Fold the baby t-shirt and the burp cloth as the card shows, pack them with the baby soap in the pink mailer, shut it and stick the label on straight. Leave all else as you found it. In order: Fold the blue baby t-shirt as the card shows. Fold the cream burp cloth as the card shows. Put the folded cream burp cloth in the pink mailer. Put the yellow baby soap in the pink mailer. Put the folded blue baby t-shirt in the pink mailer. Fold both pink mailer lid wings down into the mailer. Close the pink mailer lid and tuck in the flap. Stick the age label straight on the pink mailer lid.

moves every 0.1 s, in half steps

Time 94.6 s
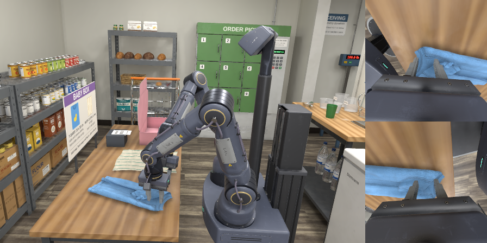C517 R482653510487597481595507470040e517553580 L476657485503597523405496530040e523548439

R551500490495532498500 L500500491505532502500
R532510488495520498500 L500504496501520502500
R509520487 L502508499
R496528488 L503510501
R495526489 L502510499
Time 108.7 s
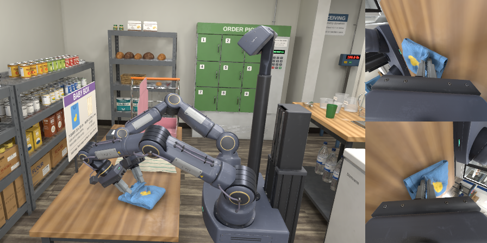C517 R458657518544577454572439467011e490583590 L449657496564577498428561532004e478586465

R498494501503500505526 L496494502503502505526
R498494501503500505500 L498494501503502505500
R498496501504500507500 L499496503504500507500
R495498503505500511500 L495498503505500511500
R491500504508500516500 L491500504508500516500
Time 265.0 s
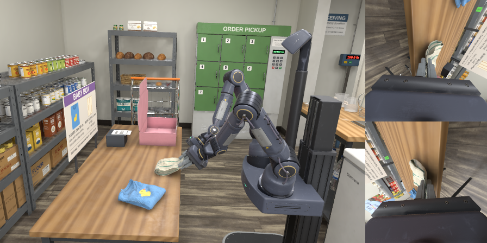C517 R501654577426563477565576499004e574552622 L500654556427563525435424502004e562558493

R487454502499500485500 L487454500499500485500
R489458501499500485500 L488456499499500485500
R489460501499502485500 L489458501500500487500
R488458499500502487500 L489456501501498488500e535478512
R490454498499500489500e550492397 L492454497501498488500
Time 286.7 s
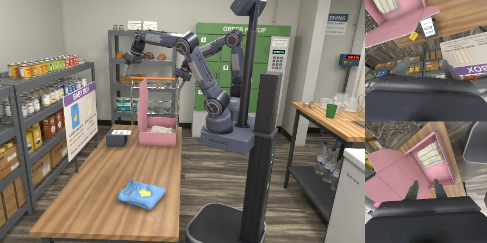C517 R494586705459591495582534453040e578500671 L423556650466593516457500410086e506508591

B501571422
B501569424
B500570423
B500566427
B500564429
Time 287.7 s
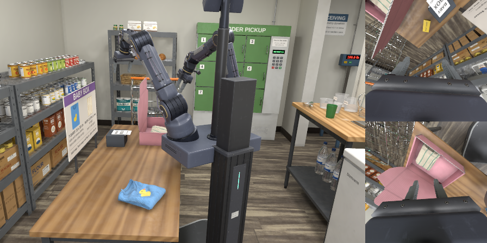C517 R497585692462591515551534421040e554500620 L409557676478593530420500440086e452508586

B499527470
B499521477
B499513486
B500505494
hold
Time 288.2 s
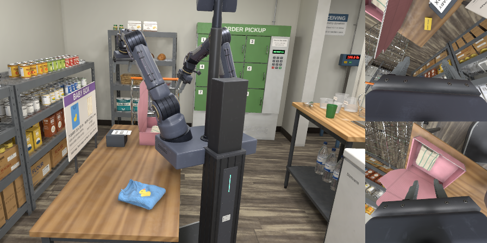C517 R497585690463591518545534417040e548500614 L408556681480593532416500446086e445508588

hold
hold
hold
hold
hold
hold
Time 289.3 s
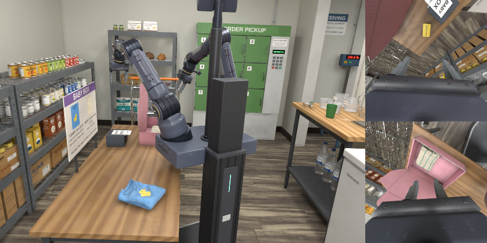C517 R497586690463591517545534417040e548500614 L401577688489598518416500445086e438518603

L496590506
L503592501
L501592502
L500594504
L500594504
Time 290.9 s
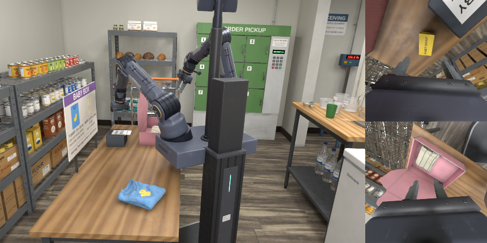C517 R497585690463591518545534417040e548500614 L400638690489598518416500445086e428538617

hold
L504532500500500500497
L506566499
L505580497
L504572498
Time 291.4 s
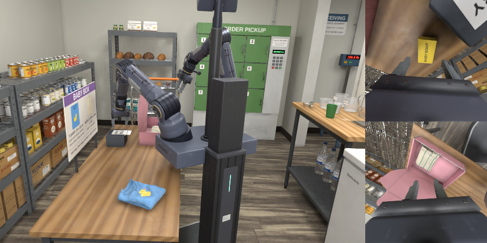C517 R497585690463591518545534417040e548500614 L400650690489598517416500445083e427544621

L504556498
L504540498
L502532499
L502530499
L502518499500500500497
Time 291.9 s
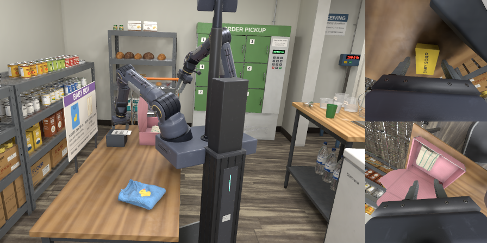C517 R497585690463591518545534417040e548500614 L401663690489598518416500445083e426552625

hold
hold
hold
hold
hold
hold
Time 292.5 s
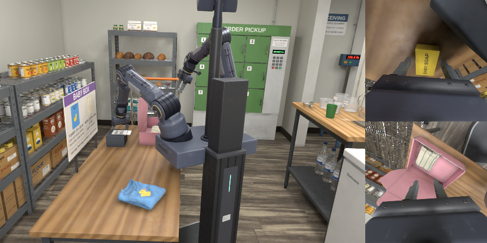C517 R497585690463591518545534417040e548500614 L401663690489598518416500445080e426552625

L502498499501500502497
L502498499501500502496
L502498499500500500497
hold
L502498499500500500497
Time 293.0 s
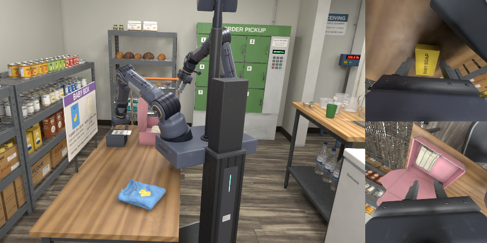C517 R497585690463591518545534417040e548500614 L401663690489598518416500445074e426552625

hold
L502498499500500500497
hold
L502498499500500500497
hold
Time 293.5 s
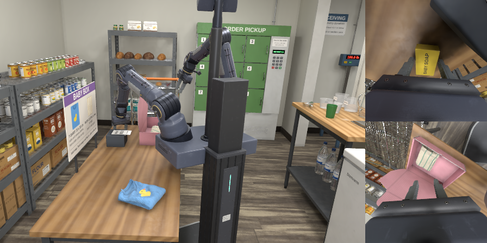C517 R497585690463591518545534417040e548500614 L401663690489598518416500445065e426552625

L502498499500500500497
hold
L502498499500500500497
hold
L504498498500500500497
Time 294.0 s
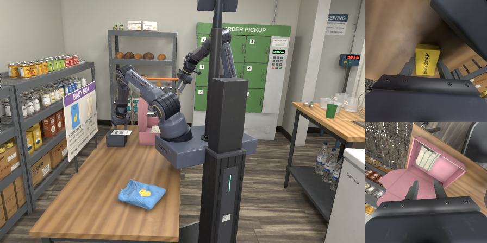C517 R497585690463591518545534417040e548500614 L401663690489598517416500445056e426553625

hold
L502496499501500502497
hold
L502498499500500500497
hold
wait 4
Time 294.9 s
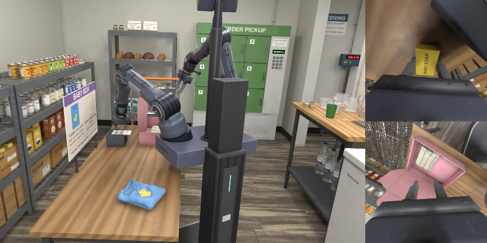C517 R497585690463591518545534417040e548500614 L401663690489598518416500445052e426552625

L501484497
L502470499
L503462501
L502458499
L501436497
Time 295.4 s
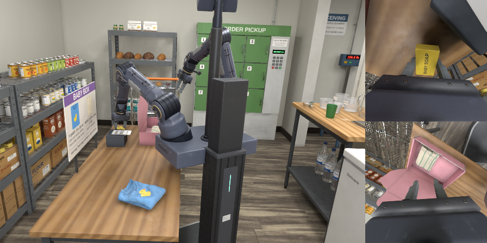C517 R497585690463591518545534417040e548500614 L401656690489598518416500445052e427548623

L502412495
L502400495
L503400496e508454467
L503402496
L502400495
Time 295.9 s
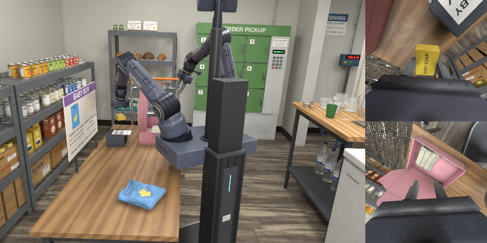C517 R497586690463591517545534417040e549501614 L401630689489598518416500445052e429534614

L503402496
L503400496
L502400495
L502400495
L503404496
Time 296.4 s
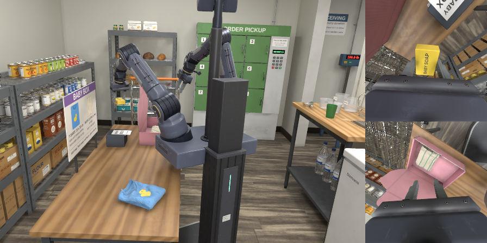C517 R497585690463591518545534417040e548501614 L401606688489598518416500445052e434524607

L503402496
L503402496
L502404495
L507408492
L510414488
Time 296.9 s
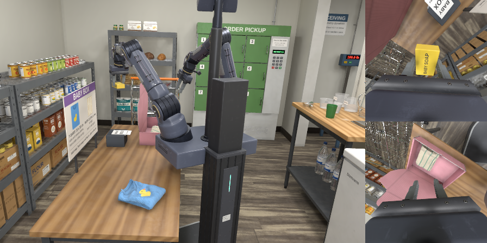C517 R497585690463591518545534417040e548501614 L401577687489598518416500445052e438519604

L513418487
L513418487
L512420488
L512424488
L509456491
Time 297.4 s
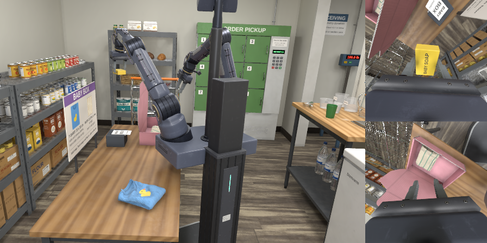C517 R497585690463591518545534417040e548501614 L404558684489598518417500445052e442516604

L504486496
hold
L502498499
hold
B499494500
B497482500
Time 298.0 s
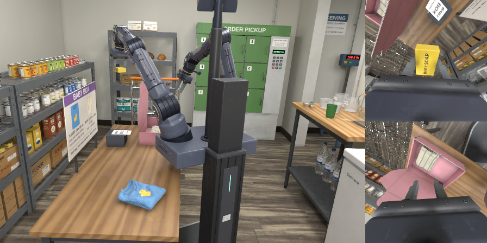C517 R497585690463591518545534417040e549501614 L404554684489598518416501445052e443516604

B495470500
B492460500
B491451499
B490443499
B489439500
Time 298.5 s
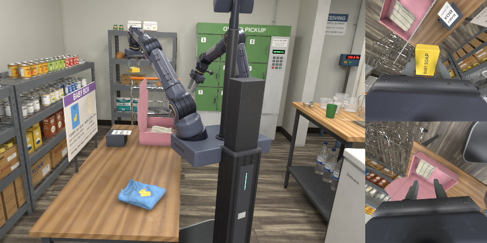C517 R521585697463591518545534417040e572501621 L428554691489598518416500445052e466516611

B488437500
B489439500
B490443499
B491450499
B492456500
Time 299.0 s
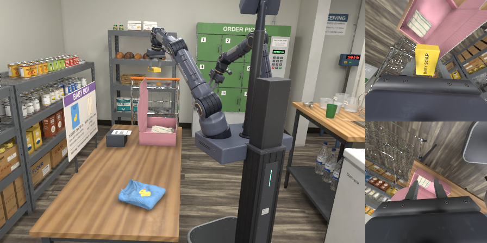C517 R553585706463591518544534417040e603501630 L460554700489598518416500445052e497516620

B494466500
B496479500
B498491500
hold
hold
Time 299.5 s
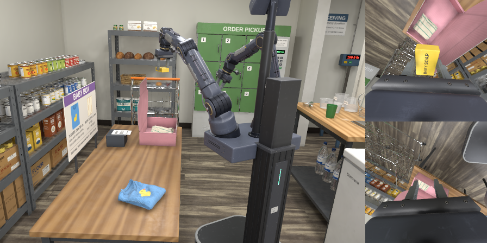C517 R562585709463591518544534417040e613501632 L469554703489598518416500445052e507516623

hold
hold
hold
hold
hold
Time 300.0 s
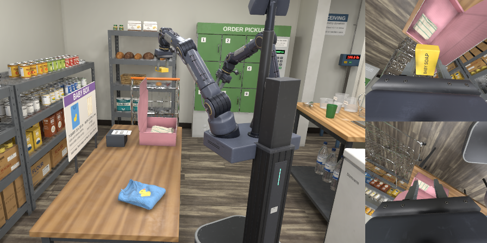C517 R562585709463591518544534417040e613501632 L469554702489598518416500445052e507516622

L503538501500512500500
L506576504500522500500
L504590503500526500500
L504588503500526500500
L506590504500526500500
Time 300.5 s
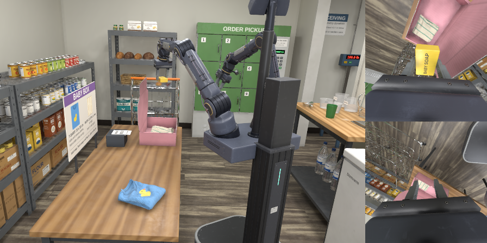C517 R562585709463591518544534417040e613501632 L470573704492598519408500461052e503516620

L507592505501526502500
L506590504501526502500
L506590504500526500500
L504592504500526500500
L504588504502526499500
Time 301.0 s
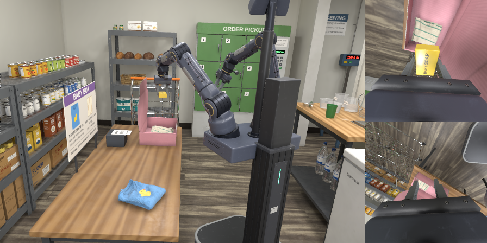C517 R562585709463591518544534417040e613501632 L470599705497598520401500485052e498522622

L506588504502526499500
L505590502500524500500
L503584501500516500500
L501578502
L498574501
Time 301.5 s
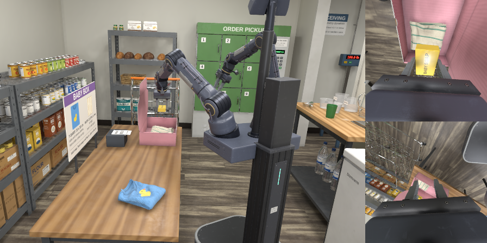C517 R562585709463591518544534417040e613501632 L471623706501598521400501503052e492531627

L498574501
L498576501
L500576500e482544522
L501574502e484546521
L501572502e487546524
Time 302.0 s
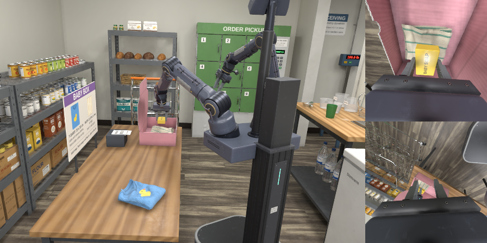C517 R562585709463591518544534417040e613501632 L470642707501598521400501503052e487542633

L500554500e491536518
L500536500
L502526499
L502526499
L501528497
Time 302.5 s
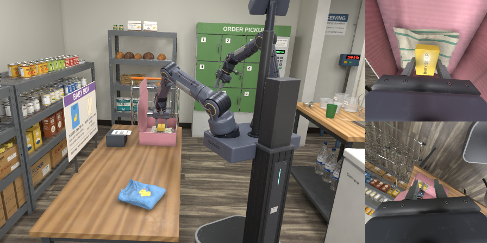C517 R562585709463591518544534417040e613500632 L470656707501598521400500503052e486549636

L501524497
L502514499
L502502499
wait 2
L502496499500500500490
L502496499500500500490
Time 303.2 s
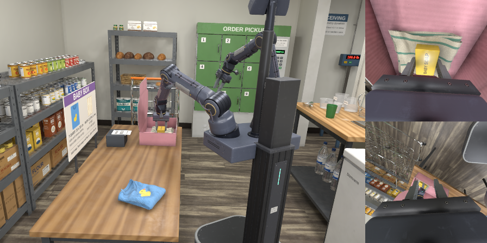C517 R562585709463591518544534417040e613500632 L470660707501598521400500503052e485552637

L502496499501500502490
hold
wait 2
L502498499500500500505
hold
L504498498500500500521
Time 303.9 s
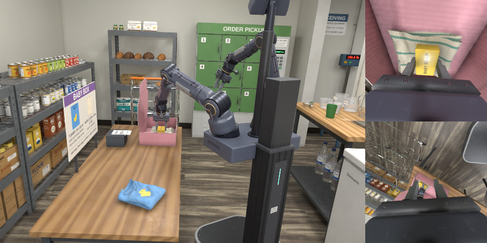C517 R562585709463591518544534417040e613500632 L470660707500598521400500503051e485551637

hold
hold
hold
L502494499
L502478499
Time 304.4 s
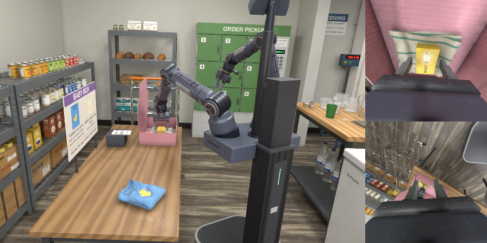C517 R562585709463591518544534417040e613500632 L470659707500598521400500502072e486551637

L502462499
L502454499
L504450498
L511440495
L516430492
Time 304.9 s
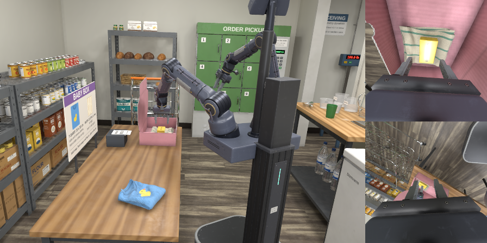C517 R562585709463591518544534417040e613500632 L471645707500598521400500503072e487543634

L521424488
L521422488
L521424488
L522426487497500499504
L540428487498498501500
